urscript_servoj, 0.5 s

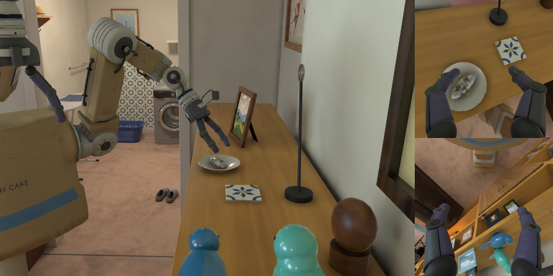R joints 162 -18 -135 43 2 112 139, 284 7 1622, 0 0 -100, 0 100 0, 126, tips 0 -74 146, 0 74 147. L joints 158 -4 82 131 70 19 -110, 271 538 1455, 63 19 -75, 44 -88 15, 93, tips 0 55 146, 0 -54 147. Torso joints 766. Camera 980 -194 1797, -69 66 -30, 69 72 1
servoj([2.8302, -0.3102, -2.3541, 0.7517, 0.0306, 1.9555, 2.4330]) # right
rq_move(0) # right
set_thumb([0.000, -0.074, 0.146]) # right
set_index([0.000, 0.074, 0.147]) # right
servoj([2.7496, -0.0667, 1.4230, 2.2885, 1.2142, 0.3362, -1.9163]) # left
rq_move(66) # left
set_thumb([0.000, 0.055, 0.146]) # left
set_index([0.000, -0.054, 0.147]) # left
set_torso([0.766])

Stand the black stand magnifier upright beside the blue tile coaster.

servoj([2.8320, -0.3095, -2.3529, 0.7541, 0.0299, 1.9539, 2.4335]) # right
servoj([2.7159, -0.1226, 1.5023, 2.3690, 1.2464, 0.0565, -1.1478]) # left
rq_move(65) # left
set_thumb([0.000, 0.056, 0.146]) # left
set_index([0.000, -0.055, 0.147]) # left
